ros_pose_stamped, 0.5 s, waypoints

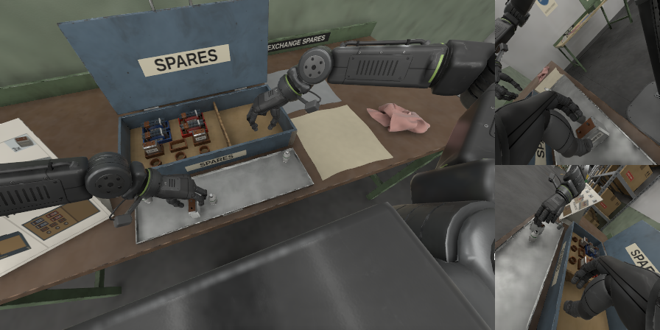R 458 -194 143, 1 3 -100, 35 94 3, 28, tips 13 19 105, 20 59 105, 6 59 105, -8 34 56, -18 33 49. L 335 59 65, -1 -5 -100, 15 99 -5, 38, tips 13 -14 104, 20 -64 105, 5 -65 106, -8 -34 55, -18 -33 50. Base. Head -20 58. Camera 118 -24 540, 50 -18 -85, -34 -94 0
right_pose: {position: {x: 0.4577, y: -0.1939, z: 0.1432}, orientation: {x: 0.180, y: 0.984, z: 0.014, w: 0.004}}
right_gripper: {position: 0.0279}
right_thumb: {thumb_x: 0.0128, thumb_y: 0.0188, thumb_z: 0.1046}
right_index: {index_x: 0.0200, index_y: 0.0593, index_z: 0.1053}
right_middle: {middle_x: 0.0058, middle_y: 0.0595, middle_z: 0.1054}
right_ring: {ring_x: -0.0083, ring_y: 0.0337, ring_z: 0.0556}
right_little: {little_x: -0.0182, little_y: 0.0332, little_z: 0.0495}
left_pose: {position: {x: 0.3350, y: 0.0585, z: 0.0646}, orientation: {x: -0.073, y: -0.997, z: 0.023, w: 0.002}}
left_gripper: {position: 0.0380}
left_thumb: {thumb_x: 0.0126, thumb_y: -0.0143, thumb_z: 0.1044}
left_index: {index_x: 0.0197, index_y: -0.0644, index_z: 0.1054}
left_middle: {middle_x: 0.0049, middle_y: -0.0653, middle_z: 0.1055}
left_ring: {ring_x: -0.0084, ring_y: -0.0341, ring_z: 0.0553}
left_little: {little_x: -0.0177, little_y: -0.0332, little_z: 0.0500}
base: {forward: 0.0000, left: 0.0000, turn_left: 0.000}
head: {pan: -0.346, tilt: 1.013}

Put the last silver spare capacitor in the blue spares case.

right_pose: {position: {x: 0.4109, y: -0.2549, z: 0.1272}, orientation: {x: -0.111, y: 0.994, z: 0.006, w: 0.001}}
right_gripper: {position: 0.0282}
right_thumb: {thumb_x: 0.0129, thumb_y: 0.0183, thumb_z: 0.1046}
right_index: {index_x: 0.0200, index_y: 0.0591, index_z: 0.1053}
right_middle: {middle_x: 0.0058, middle_y: 0.0594, middle_z: 0.1054}
right_ring: {ring_x: -0.0083, ring_y: 0.0337, ring_z: 0.0558}
right_little: {little_x: -0.0181, little_y: 0.0332, little_z: 0.0496}
left_pose: {position: {x: 0.3345, y: 0.0583, z: 0.0494}, orientation: {x: -0.074, y: -0.997, z: 0.023, w: 0.002}}
left_thumb: {thumb_x: 0.0127, thumb_y: -0.0141, thumb_z: 0.1044}
left_index: {index_x: 0.0196, index_y: -0.0644, index_z: 0.1054}
left_middle: {middle_x: 0.0049, middle_y: -0.0654, middle_z: 0.1055}
left_ring: {ring_x: -0.0084, ring_y: -0.0344, ring_z: 0.0551}
left_little: {little_x: -0.0176, little_y: -0.0330, little_z: 0.0499}
base: {forward: -0.0001, left: 0.0000, turn_left: 0.000}
